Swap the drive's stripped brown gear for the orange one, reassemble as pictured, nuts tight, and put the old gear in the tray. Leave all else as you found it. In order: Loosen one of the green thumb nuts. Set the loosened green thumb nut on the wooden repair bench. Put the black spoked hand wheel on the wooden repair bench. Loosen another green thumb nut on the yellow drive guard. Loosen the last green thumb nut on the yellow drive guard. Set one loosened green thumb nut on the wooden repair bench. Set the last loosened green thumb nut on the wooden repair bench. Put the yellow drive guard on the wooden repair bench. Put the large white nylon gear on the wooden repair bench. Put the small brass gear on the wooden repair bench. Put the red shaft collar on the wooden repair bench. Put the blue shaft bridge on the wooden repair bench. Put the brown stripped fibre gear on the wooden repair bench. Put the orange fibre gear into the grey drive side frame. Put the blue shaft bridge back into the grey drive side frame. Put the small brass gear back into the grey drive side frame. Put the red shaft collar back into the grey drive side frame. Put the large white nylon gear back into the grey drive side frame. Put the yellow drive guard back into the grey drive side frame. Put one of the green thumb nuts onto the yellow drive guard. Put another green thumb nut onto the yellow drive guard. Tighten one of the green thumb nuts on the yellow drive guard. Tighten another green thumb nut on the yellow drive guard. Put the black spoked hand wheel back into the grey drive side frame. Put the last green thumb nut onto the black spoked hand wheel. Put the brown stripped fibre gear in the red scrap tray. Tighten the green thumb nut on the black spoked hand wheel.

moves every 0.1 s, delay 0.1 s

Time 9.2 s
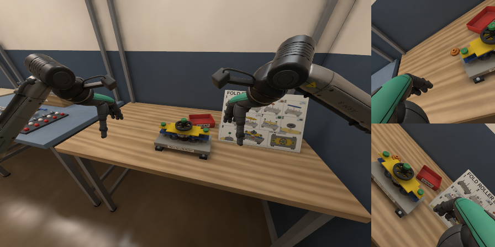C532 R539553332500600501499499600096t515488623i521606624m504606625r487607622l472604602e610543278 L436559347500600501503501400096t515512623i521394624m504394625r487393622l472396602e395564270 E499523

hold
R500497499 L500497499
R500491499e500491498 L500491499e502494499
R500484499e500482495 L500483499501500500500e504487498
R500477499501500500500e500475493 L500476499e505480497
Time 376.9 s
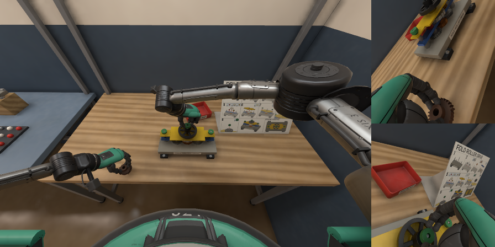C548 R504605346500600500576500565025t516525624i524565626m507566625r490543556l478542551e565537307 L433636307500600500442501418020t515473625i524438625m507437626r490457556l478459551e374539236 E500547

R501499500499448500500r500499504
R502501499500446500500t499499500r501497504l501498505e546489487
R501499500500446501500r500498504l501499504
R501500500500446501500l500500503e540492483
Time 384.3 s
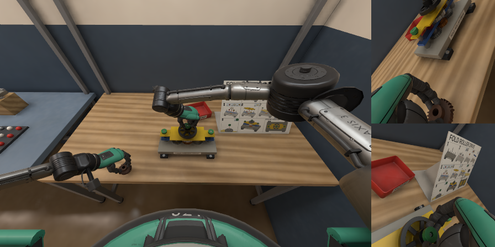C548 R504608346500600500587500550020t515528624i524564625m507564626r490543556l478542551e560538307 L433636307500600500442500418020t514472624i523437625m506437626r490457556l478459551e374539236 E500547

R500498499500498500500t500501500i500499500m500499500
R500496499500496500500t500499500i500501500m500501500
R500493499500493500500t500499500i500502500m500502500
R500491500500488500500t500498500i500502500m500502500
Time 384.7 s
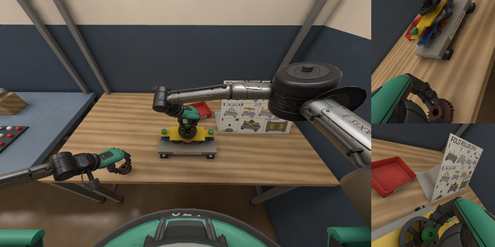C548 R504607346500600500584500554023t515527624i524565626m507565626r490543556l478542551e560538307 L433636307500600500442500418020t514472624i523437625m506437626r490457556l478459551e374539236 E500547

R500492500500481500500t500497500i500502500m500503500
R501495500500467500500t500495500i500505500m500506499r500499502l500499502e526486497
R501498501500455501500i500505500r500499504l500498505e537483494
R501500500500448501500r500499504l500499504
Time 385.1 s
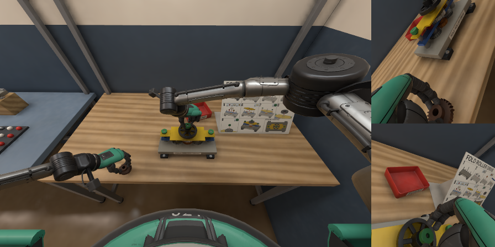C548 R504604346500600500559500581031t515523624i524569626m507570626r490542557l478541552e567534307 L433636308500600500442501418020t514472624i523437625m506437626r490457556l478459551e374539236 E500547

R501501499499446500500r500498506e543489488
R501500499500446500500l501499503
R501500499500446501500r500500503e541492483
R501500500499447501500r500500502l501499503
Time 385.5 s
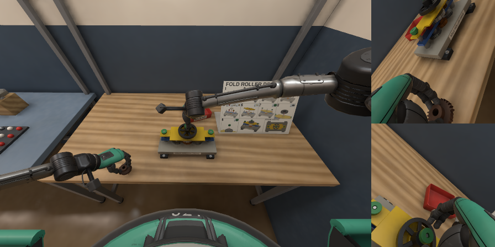C548 R504605346501600500486500599035t515522624i524572626m507572625r490540563l478539557e584529303 L433636308500600500442500418020t514472624i523437625m506437626r490457556l478459551e374539236 E500547

R501500500499449501500r500500502e520487489
R501499501500456501500l500500502 Lt501487496i500506498m500507497
R500498502500464502500
R500500501499468501500r500500501
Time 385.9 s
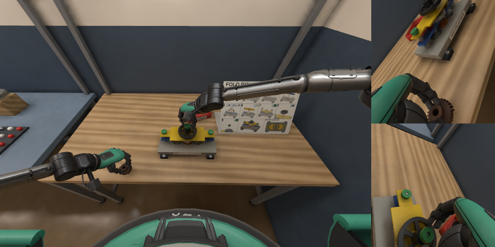C548 R504605346501600500426501567035t515522624i524572626m507572625r490540565l479539559e593525298 L433636308500600500442501418020t514473624i524438625m506437626r490457556l478459551e374539236 E500547

R500500501500469501500
R499500501500467501500e505537500
R500500501499465501500e502547500
R501501500499460501500
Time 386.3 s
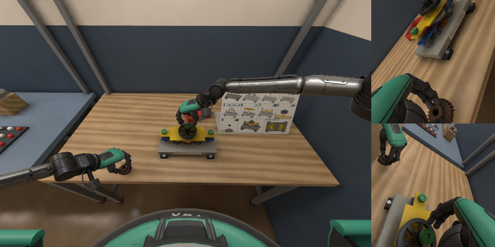C548 R504604346501600500404500527035t515522624i524572626m507572625r490540566l479539560e595530298 L433636308500600500442500418020t514473624i524438625m506437626r490457556l478459551e374538236 E500547

R500499500500453501500
R499500500500448500500
R499500500500446500500
R499500500500446500500e446504517
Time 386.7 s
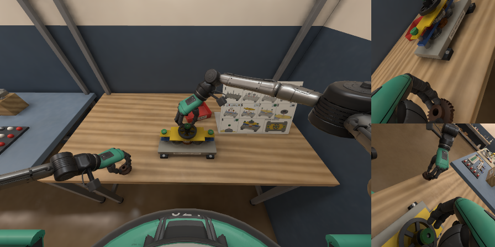C548 R504605346500600500408500460035t515522624i524572626m507572625r490540566l479539560e586544301 L433636308500600500442500418020t514473624i524438625m506437626r490457556l478459551e374539236 E500547

R500500500500446500500 Lt502486497
R500499500500446499500e436493511
R500499500501446499500
R500501501501454499500
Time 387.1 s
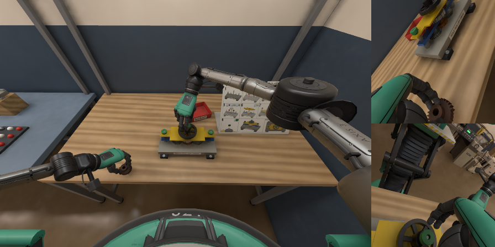C548 R504605346498600499463499407035t515522624i524572626m507572625r490540566l479539560e563545307 L433636308500600500442500418020t515473624i524438625m506437626r490457556l478459551e374539236 E500547

R500507500501473498500
R501510500501489498500
R502506501501497498500
hold
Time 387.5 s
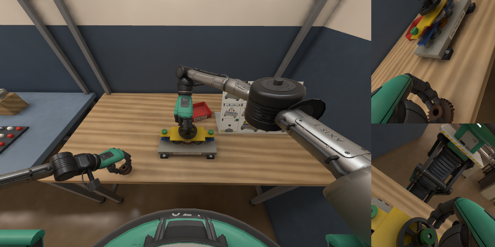C548 R504608346499600499497499400035t515522624i524572626m507572625r490540566l479539560e549545307 L433636308500600500442501418020t515473624i524438625m506437626r490457556l478459551e374539236 E500547

R501500501
hold
hold
hold
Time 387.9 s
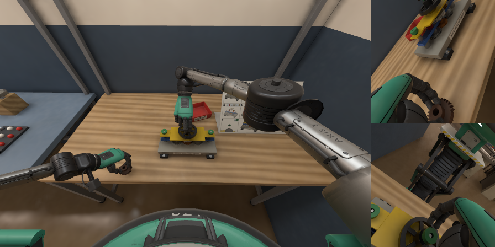C548 R504608346500600500497500400035t515522624i524572626m507572625r490540566l479539560e548545306 L433636308500600500442501418020t515473624i524438625m506437626r490457556l478459551e374539236 E500547

hold
R500500500
hold
R500500500
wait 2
Rt500505500i500494500m500495500
hold
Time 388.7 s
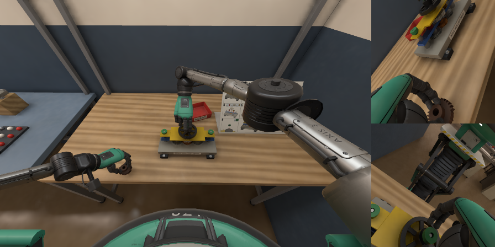C548 R504608346500600500497500400035t515522624i524572626m507572625r490540566l479539560e548545306 L433636308500600500442500418020t515473624i524438625m506437626r490457556l478459551e374539236 E500547

Rt500505500i500494500m500495500
Rt500504500i500494500m500495500
Rt500499500i500494500m500495500
Rt500499500i500494500m500495500
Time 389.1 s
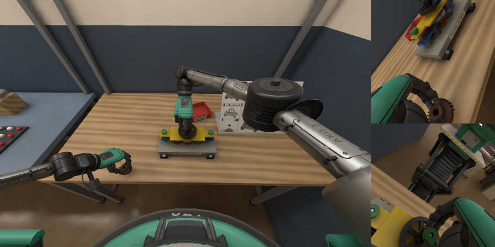C548 R504608346500600500497500400023t515526625i524564626m507566625r490540566l479539560e548545306 L433636308500600500442500418020t515473624i524438625m506437626r490457556l478459551e374539236 E500547

Rt500503499i499497499m500499499
Rt501511497i499496498m499497498r500500498l500500498
Rt501517496i498493497m499494497r500500497l501500497
Rt501518495i498491497m499492497
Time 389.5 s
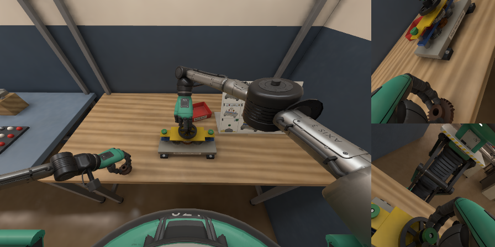C548 R504608347500600500497500400021t515527624i524562626m506564625r490540565l479539559e548545306 L433636308500600500442501418020t515473624i524438625m506437626r490457556l478459551e374539236 E500547

R500500500500510500500i498490497r500500497l501501497
R500500499501532500500t502516496r500500497e535499504
R500501500501550500500l500500498
R501501500500557501500r500500497l500500498e565501496
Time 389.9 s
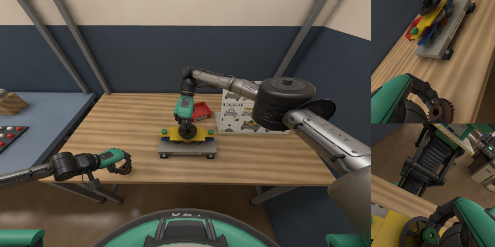C548 R505608347501600501468501405020t515528624i524562625m506563625r490540561l479540555e554545307 L433636308500600500442501418020t515473624i524438625m506437626r490457556l478459551e374539236 E500547

R501501500500558501500
R501501501500558501500r500501497l500501498e562496485
R501501501500557501500
R501501501500557500500
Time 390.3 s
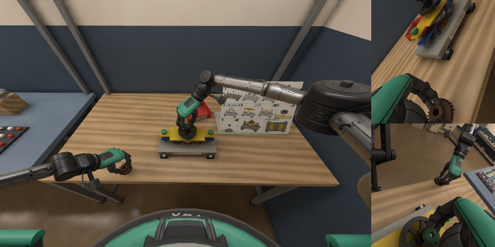C548 R504608347501600500409501460020t515528624i524562626m506563625r490541559l479540553e580544304 L433636308500600500442501418020t515473624i524438625m506437626r490457556l478459551e374539237 E500547

R501501501501552500500r499501498l500501498e534474486
R502501501501542501500
R502501501501534501500e510470495
R502501501501531500500
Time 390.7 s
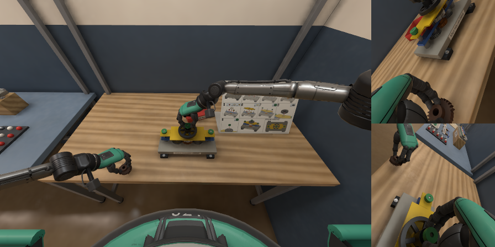C548 R504607346500600500404500526020t515528624i524562626m506564625r490542557l478541551e594535299 L433636308500600500442501418020t515473624i524438625m506437626r490457556l478459551e374539236 E500547

R502501500500530499500t501516495r500502499l500501500e493466501
R502501500500530499500
R502501500500529499500
R502501500501530500500 Lt500486496i498506498m500506498
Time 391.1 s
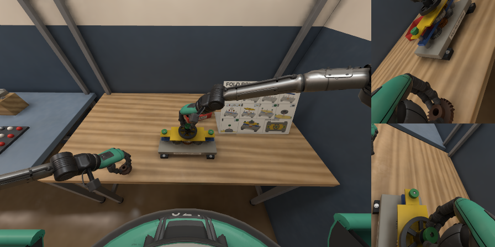C548 R504608346500600499424500564020t514529624i524563626m506564625r490543556l478542551e592524299 L433636308500600500442501418020t515473624i524438625m506437626r490457556l478459551e374539236 E500547

R502501500501537499500e495510504
R502501501500548499500e482511510
R502501501500555499500
R502500501501558499500e462510516
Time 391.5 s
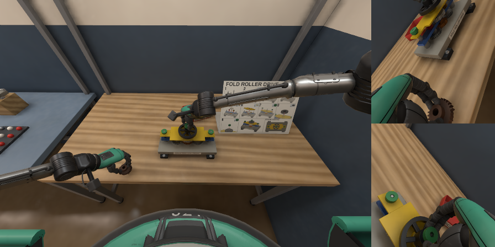C548 R504608346499600499472501596020t514529624i524563626m506564625r490543556l478542551e589527300 L433636308500600500442500418020t515472624i523437625m507437626r490457556l478459551e374539236 E500547

R501500500501558498500
R501500500500558498500e453513513
R501500500500557499500
R501500500500557499500e455517506
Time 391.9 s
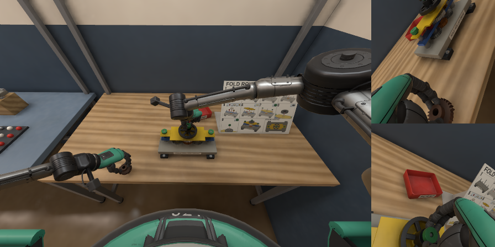C548 R504608347499600500553501585020t515528624i524563626m506564625r490543556l478542551e573532306 L433636308500600500442501418020t515472624i523437625m507437626r490457556l478459551e374539236 E500547

R501500499500543499500
R501499498500520499500
hold
R501500499500500500500
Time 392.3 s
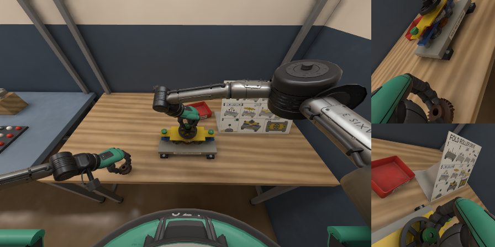C548 R505608346500600500587500550020t515528624i524562626m506563625r490543556l478542551e560537307 L433636307500600500442500418020t515472624i523437625m507437626r490457556l478459551e374539236 E500547

hold
Rt501515496m500494498
Rt500507499i499495499m500497499
R501499499500497500500t500499500i499500500m500499500
R501497499500495500500i500501500m500501500
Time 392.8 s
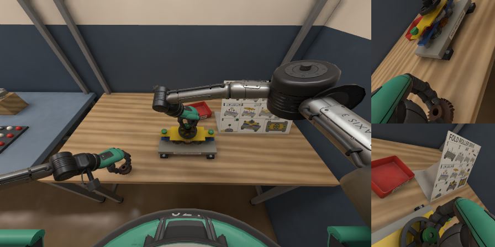C548 R504608347500600500587500549020t515528624i524562626m506563625r490543556l478542551e559537308 L433636307500600500442500418020t515472624i523437625m507437626r490457556l478459551e374539236 E500547

R500495499500493500500t500499500i500502500m500502500
R500492499500489500500t500499500i500502500m500503500
R500491500500485500500t500497500i500503500m500504500
R500494500500473501500t500495500i500508499m500506500r500499502l500500502
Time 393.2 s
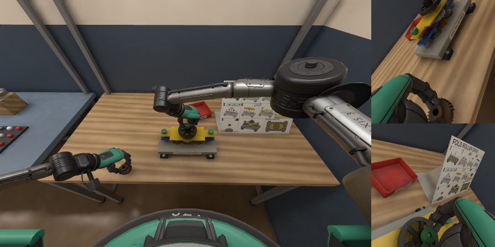C548 R504606346500600500582500558025t515526624i524565626m506565625r490543556l478542551e561536308 L433636307500600500442500418020t515472624i523437625m507437626r490457556l478459551e374539236 E500547

R500498500500458501500t500496500i500506499r500498506l501498505e531485496
R501499500500449500500t500498500r500498504l501496505
R501499500500446500500i500501500r500498506l501498505e542486489
R501499500500446501500r500499505l500500503
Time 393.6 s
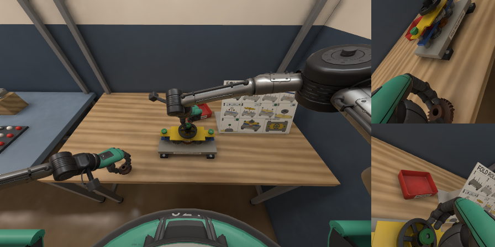C548 R504604346500600500541500591035t515522624i524572625m506571625r490541560l478540555e573530306 L433635307500600500442500418020t515472624i523437625m507437626r490457556l478459551e374539236 E500547

R501500499499446501500r500499505l500500503e541491484
R501501499499446501500r500500502
R500500499500447501500r500500501e526490487
R500499500500453501500e512483491
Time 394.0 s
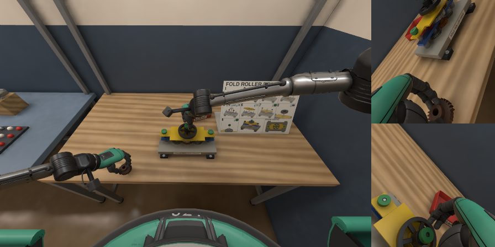C548 R504605346501600499465501594035t515521624i524572625m506571625r490540566l478539559e589527300 L433636308500600500442500418020t515472624i523437625m507437626r490457556l478459551e374539236 E500547

R500498501500461501500
R500499502500467502500
R500499502500470502500e506514499
R500499501500469501500e509535499
